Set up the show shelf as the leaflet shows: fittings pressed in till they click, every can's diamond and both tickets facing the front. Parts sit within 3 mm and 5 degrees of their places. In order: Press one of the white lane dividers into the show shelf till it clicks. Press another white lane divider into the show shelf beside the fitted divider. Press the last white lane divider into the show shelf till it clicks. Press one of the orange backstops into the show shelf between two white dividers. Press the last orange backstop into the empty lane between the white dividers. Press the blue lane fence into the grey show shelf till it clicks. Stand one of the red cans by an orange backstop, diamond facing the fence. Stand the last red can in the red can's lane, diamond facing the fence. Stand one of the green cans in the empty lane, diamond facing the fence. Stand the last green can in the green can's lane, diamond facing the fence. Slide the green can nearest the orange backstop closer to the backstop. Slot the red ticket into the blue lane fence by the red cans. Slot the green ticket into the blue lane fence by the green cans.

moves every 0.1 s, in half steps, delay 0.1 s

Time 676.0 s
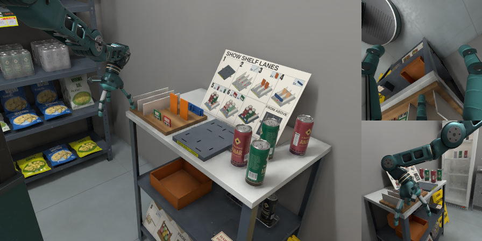C529 R424639533500600500550500586148t500416653i573542653m427542653e418558489

hold
R500494500e500494500
R500484500e500484500
R500474500e500474500
R500476498e500474500
R500486498e500484500
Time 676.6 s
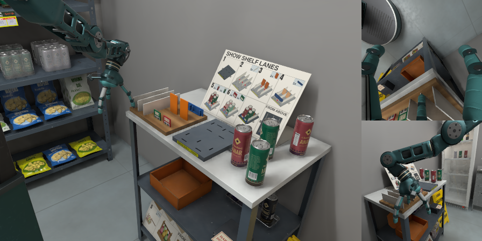C529 R424636533500600500550500586148t500416653i573542653m427542653e418555489

Re500496500
hold
hold
hold
R484504497498500506500t500502500i498499500m502499500
R467510492499500514500t500508500i493496500m507496500
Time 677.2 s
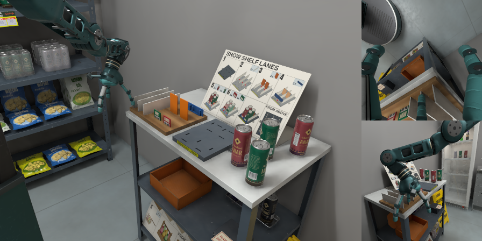C529 R424634533500600500550500586148t500416653i573542653m427542653e418553488

R459522489501498516500t500512500i490494500m510494500
R453534485503490514500t500511500i491495500m509495500
R445548480507472510500t500508500i491495500m509495500
R438560476514454503500t500505500i491495500m509495500
R430562475520436499500t500505500i491495500m509495500
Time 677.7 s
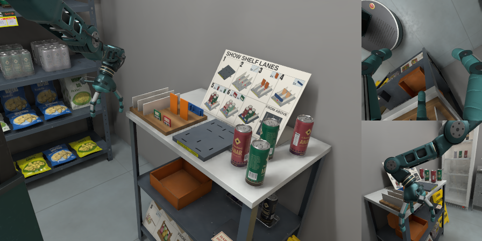C529 R412642529488599501541504591124t500430653i561535653m439535653e414556487

R424552473522424497500t500506500i491495500m509495500
R420534471522418495500t500507500i491495500m509495500
R420520467522416495500t500508500i490494500m510494500
R417504463520416495500t500508500i490494500m510494500
R417488459518416495500t500508500i490494500m510494500
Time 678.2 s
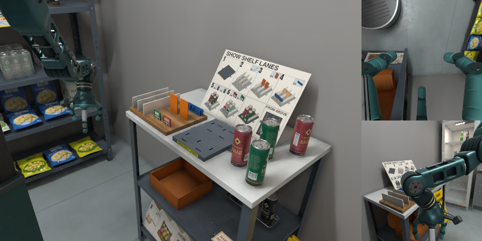C529 R391654522487598511471485595096t500440653i547527653m453527653e398574469

R417474453516416495500t500508500i490494500m510494500
R418466449516416495500t500508500i489494500m511494500
R420456445518418493500t500510500i489494500m511494500
R424446443518418493500t500512500i489494500m511494500
R428438439515416491500t500512500i490494500m510494500
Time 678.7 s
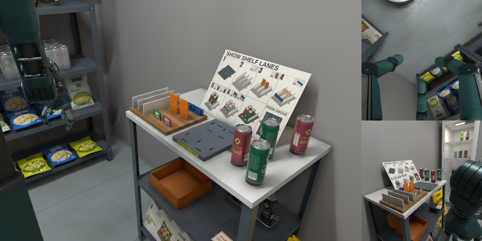C529 R369647509482597514412478541063t500453653i531518653m469518653e390584447

R432432438517416491500t500513499i495497499m505497499
R436426438519416489500t500513499i496498499m504498499
R442424440519418489500t500504499i494496498m506496498
R450430447517428489500t500515494i478487489m522487489
R459438457517440489500t500503500i500500501m500500501
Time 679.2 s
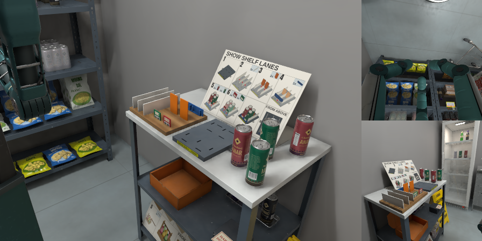C529 R351628491481597516408488462035t500471652i521512652m479512652e391588431

R468448468515452491500i506503503m494503503
R478462477512464493500t500497503
R489480487506482498500
R496494496502494500500
hold
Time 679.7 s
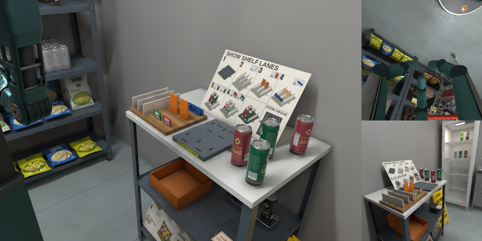C529 R343615483481596521430502429031t500475652i520512653m480512653e392588427

hold
hold
B502500495
B505500486
B509500475
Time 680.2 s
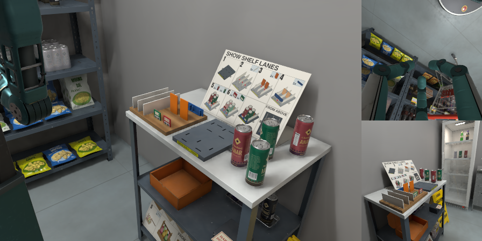C529 R344615484481596521430502429032t500475652i521512653m479512653e392588427

B512500465
R504500504 B515499456
B519499448
B522499442
B523499436
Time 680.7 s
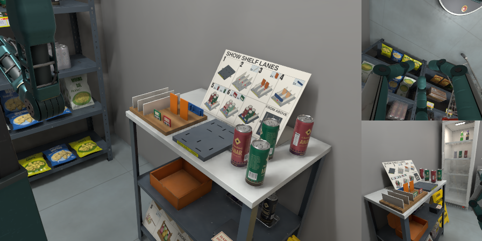C529 R362615497485596523419502441032t500475652i521512653m479512653e400588432

R502500500500502500500 B525498430
R502500500 B527498425
B528498424
B528498422
B528498421
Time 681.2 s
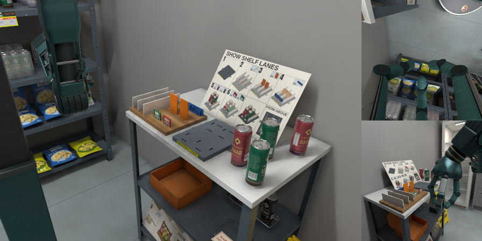C529 R398615513492596527406502466032t500475652i521512653m479512653e416588440

B528498422
B528498425
B526498428
B524498432
B522498439
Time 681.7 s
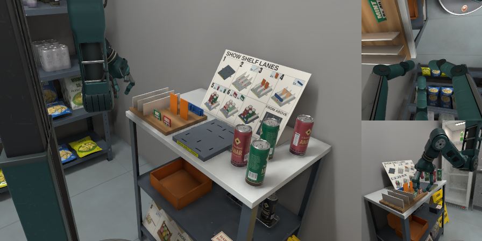C529 R439615518500596528400501495032t500475652i521512653m479512653e435588443

B520498446
B517499454
B514499463
B511499471
R496500500 B507499480
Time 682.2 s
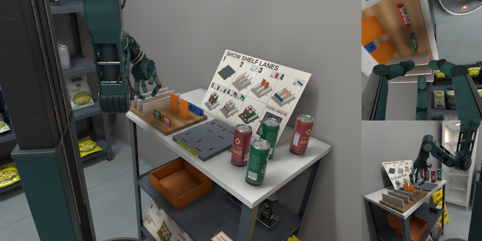C529 R465615515505596527401501513032t500475652i521512653m479512653e448588442

B503499490
R496498500500498500500
hold
hold
hold
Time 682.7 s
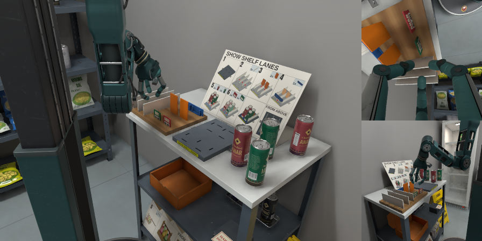C529 R468615514506596527401501515032t500475652i521512653m479512653e450588442

R502500504 B500500500
R499504520498498500500
R497508540494494500500
R493514569488486499500
R492518595482480499500
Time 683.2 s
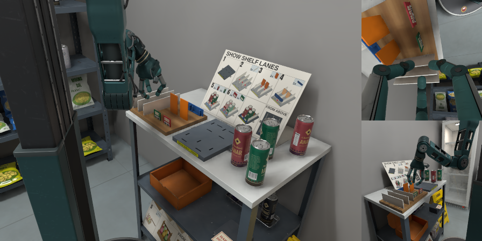C529 R468616519505597525401501513032t500475652i521512653m479512653e450587446

R491520611476476500500
R492522615476474502500
R493522605480476503500
R494522589484480503500
R494518561490486501500
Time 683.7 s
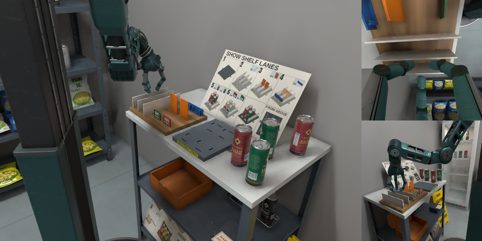C529 R465623549500600504401501489032t500475652i521512653m479512653e449576477

R496514536496494500500
R497508516500498500500
R500502504
R500500500
hold
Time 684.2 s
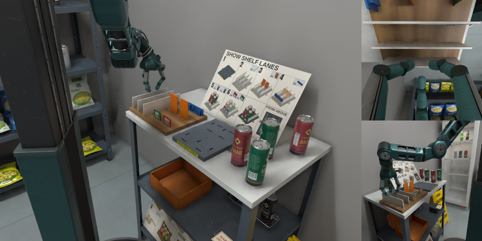C529 R464625556500600500401500484032t500475652i521512653m479512653e449568487

R500502500t500502500i497498500m503498500
R500516500t500505500i495497500m505497500
R500528502
R500532502t500505500i495497499m505497499
R500530500t500505500i495497499m505497499
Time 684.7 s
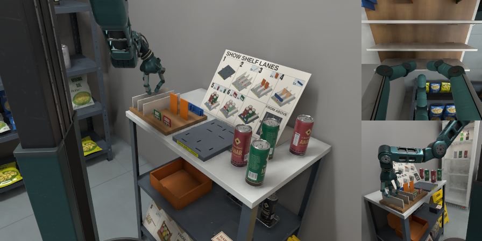C529 R464629556500600500401500484023t500479652i517510653m483510653e449568487

R500522500i495497500m505497500
R500514500t500505500
Rt500505500i496498500m504498500
Rt500505500i495497500m505497500
Rt500505500m501500500
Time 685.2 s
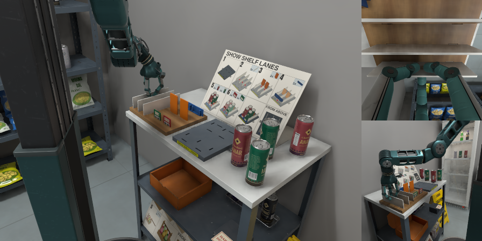C529 R464634556500600500401500484009t500487652i511506653m489506653e449567488

Rt500505500i500500499
Rt500506500
R500498500i498499499m503499499
R500484500t500514491i480488488m521488487
R500466498t500527478i465480469m537479467
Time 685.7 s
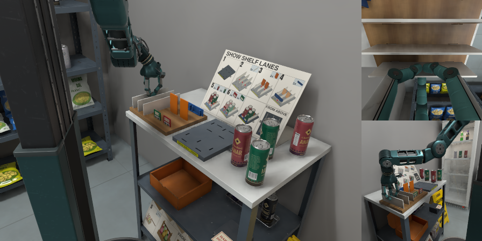C529 R464633556500600500401500484004t500492654i509505652m488507653e449567488

R506442494t500535468i458476452m545474449
R513424483i460477453m543475451
R530420464t500533471i460477454
R548426445
R565442427
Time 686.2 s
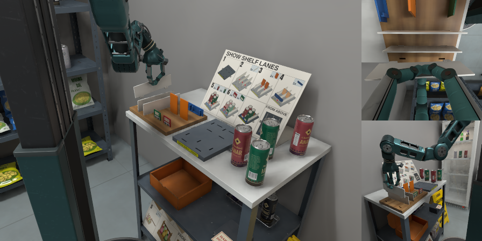C529 R469615551500600501401500484000t500495651i505503650m490506652e451571484

R575460415500500502500
R580478406
R582488406
R582492406
R582496406
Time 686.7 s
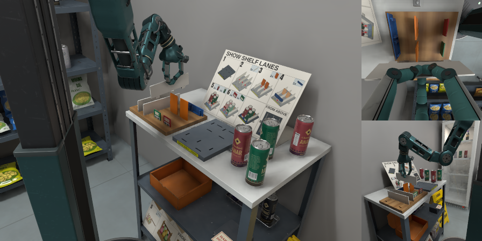C529 R490607527499600501401499484000t500495651i505503650m490505652e459580468

R582500406500500500500
R582504406
R582508408
R584514408
R582520410
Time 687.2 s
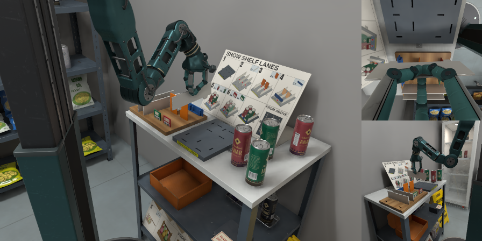C529 R513608501498600502401498484000t500495651i505503650m490505652e464585452

R582524410500500500500
R580530412
R578538415
R567548427500500498500
R552554442
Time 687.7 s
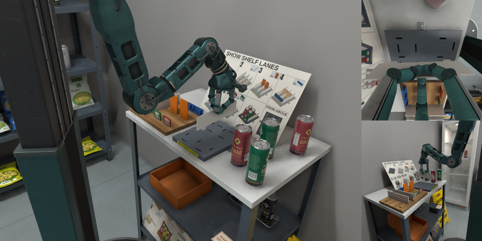C529 R535617477497600502401498484000t500495651i505503650m490505652e468586442

R530552466
R513542487
R504524498
R500508500
hold
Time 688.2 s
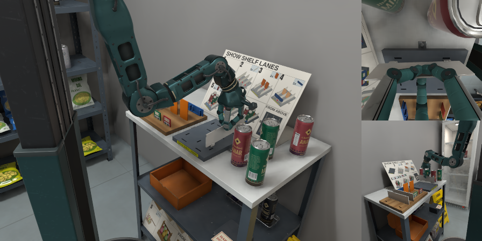C529 R541628470498600502401498484000t500495651i505503650m490505652e467587439

hold
R500502502498500502500
R500504504494500506500
R500508504494500506500
R500510502494500506500
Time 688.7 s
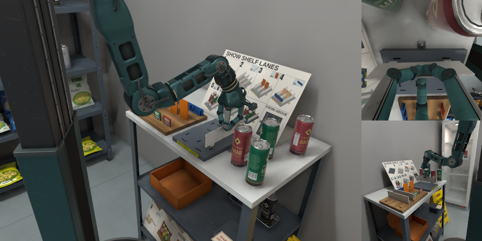C529 R541628471495600499401495484000t500495651i505503650m490505652e468587440

R500510502
R500508500
R498506500
R498504500
R500506500
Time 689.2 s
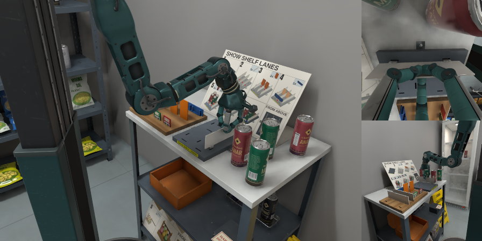C529 R541631471493600497402493484000t500495651i505503650m490505652e470586441

R500510500
R500514500
R500518500
R498524498m543475452
R496528498
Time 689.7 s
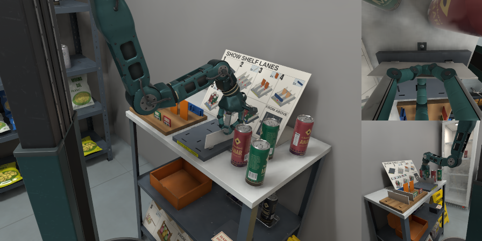C529 R541633471494600498401494484000t500495650i505503650m491505652e470586441

R494528498498500502500m543475453
hold
hold
R496532498t500533472
R494536498
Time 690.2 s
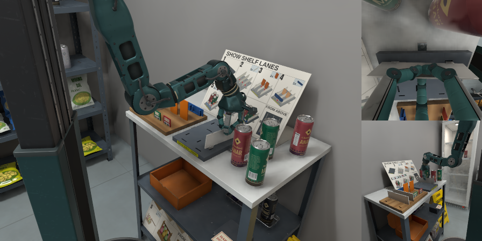C529 R541633471495600498401494484000t500495650i505503650m491505651e470586441

R494538498i461477455
hold
hold
R494542498
R494546498
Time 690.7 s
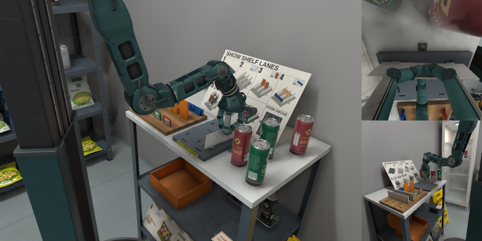C529 R541633471495600498401495484000t500495650i505503650m491505651e470586441

R494546498m542476454
hold
hold
R494544498m542476455
R494540498
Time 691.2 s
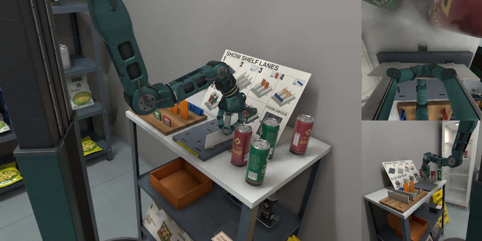C529 R542633471496600498401495484000t500495650i505503650m491505650e470586441

R494538498
hold
hold
R494536498
hold
hold
R494538498
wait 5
R494536498
hold
hold
R494538498
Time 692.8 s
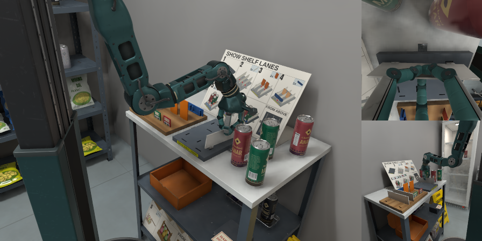C529 R542633471495600498401495484000t500495650i505503650m491505650e470586441

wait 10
R494536498
hold
R494538498
hold
hold
hold
hold
hold
hold
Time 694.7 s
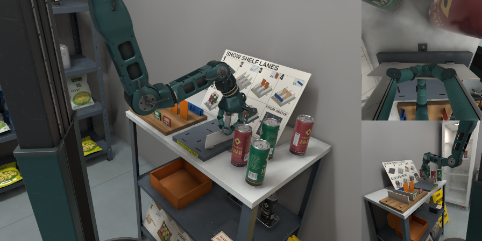C529 R542633471495600498401495484000t500495650i505503650m491505650e470586441

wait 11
R500506502
R494504500
R494500498500500496500
R494492498503498490500
R494488498503498488500
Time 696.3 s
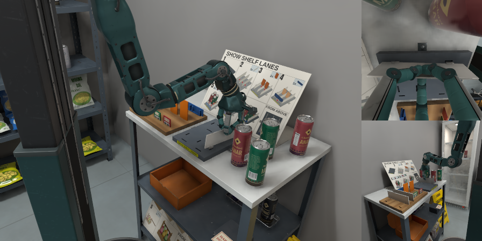C529 R541633471496600498401496484000t500495650i505503650m491505651e469587440

R496488498503498488500
R500494500501498492500
hold
hold
hold
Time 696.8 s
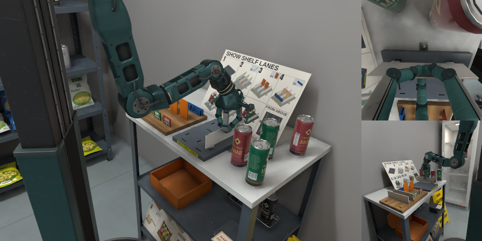C529 R541631471503600499402503482000t500495650i505503650m491505651e465587438

R500498498500502502500
hold
R500500498500500502500
R500504500
R500506500
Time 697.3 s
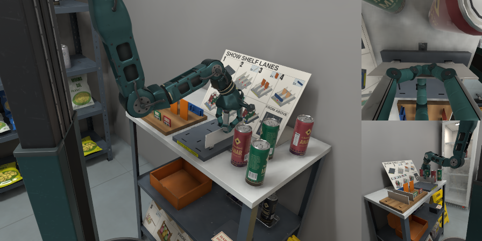C529 R541631471502600499402502483000t500495650i505503650m491505651e465587438

R500508500
R500508500
R500510500
R498514500
R500518500
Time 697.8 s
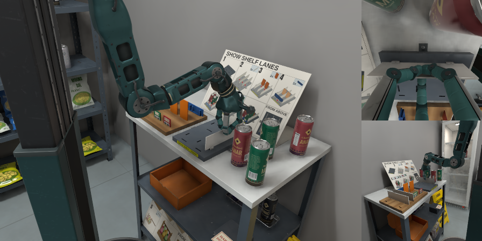C529 R541633471502600499402501483000t500495650i505503650m491505651e465587438

R500518500
R500520500
R500520500
R500518500
hold
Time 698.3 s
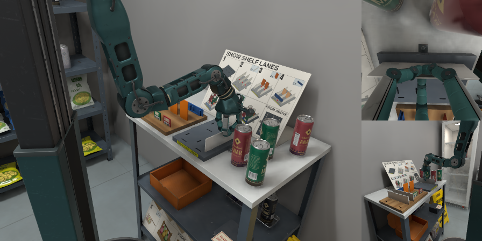C529 R541635471503600500402503483000t500495650i505503650m491505651e465587438

hold
R500510500500502500500t500529476i464479461m539477460
R500502500t500512490i481489483m523487482
R500500500500500500500t500490500i506503499m498501498
R500498500t500482502i516509502m489507501
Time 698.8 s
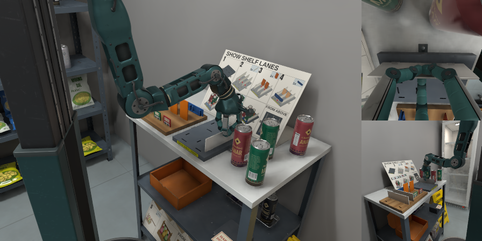C529 R541635471502600500401502483000t500493650i505503650m490506651e464588438

R500484500t500483503i518510503m487507502
R498470500t500489503i515509504m489506503
R498456502i505503501m496502501
R496446506t500499500
R485440519i498499500
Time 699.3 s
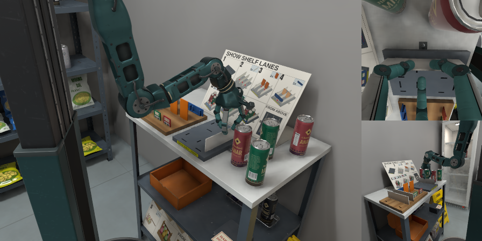C529 R541627471503600500401503483034t500475653i523513653m478513653e465587438

R470442534
R452454555
R439468572
R431482583500500502500
R428494587
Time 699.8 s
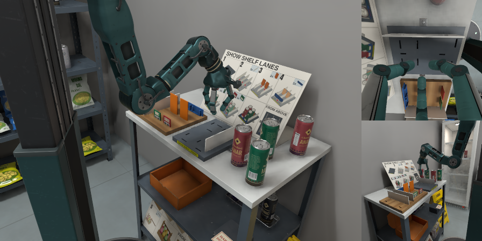C529 R529615485503600500401503483033t500475652i521512653m478513652e465587443

R426498587500502502500
R424498587
R424498587500500504500
R422500587
R422500585
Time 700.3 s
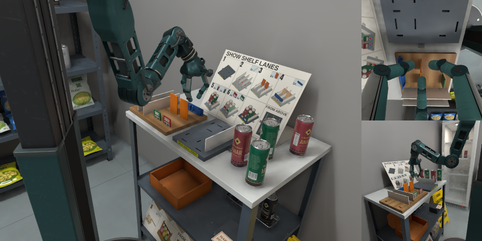C529 R508614509502600500401502484033t500475652i521512653m478513652e463585452

R422502585502502502500
R424504585
R424508585
R424514585500500502500
R425520583
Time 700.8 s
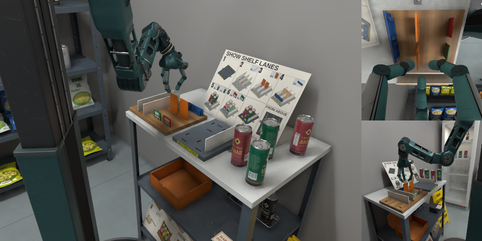C529 R486615533501600500401501485033t500475652i521512653m478513652e458581467

R437528570
R450534555
R468536534
R485534515
R496522502
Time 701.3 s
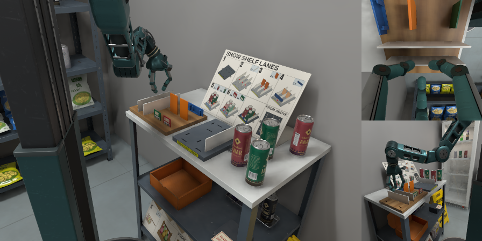C529 R472624548501600500401501485033t500475652i521512653m478513652e453574480

hold
hold
hold
R498514498500500502500t500502500i497499500m502499500
R498528496t500504500i496497500m504498500
